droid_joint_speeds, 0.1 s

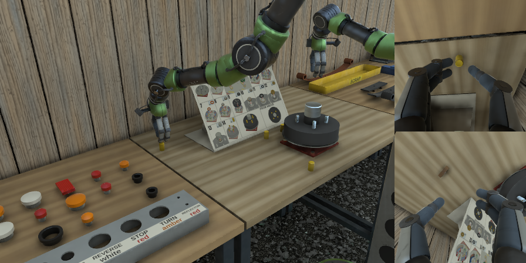R joints -1 -9 117 -24 -76 -143, 457 -259 202, 0 0 -100, -80 60 0, 59, tips 0 -39 145, 12 38 146, -12 37 146. L joints 23 24 53 29 -45 133, 621 404 58, 0 0 -100, 99 -16 0, 29, tips 0 24 145, 12 -22 147, -12 -22 147. Torso joints 837. Base. Camera -415 961 618, 74 -52 -43, -59 -81 -5

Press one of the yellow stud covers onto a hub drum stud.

[0.00, 0.00, 0.00, 0.00, 0.00, 0.00, 0.53, 0.000, 0.000, 0.000, 0.000, 0.000, 0.000, 0.000, 0.000, 0.000, 0.00, 0.17, -0.55, 0.22, 0.32, -0.30, 0.77, 0.000, 0.000, 0.000, 0.000, 0.000, 0.000, 0.000, 0.000, 0.000, 0.000, 0.000, 0.000, 0.00]
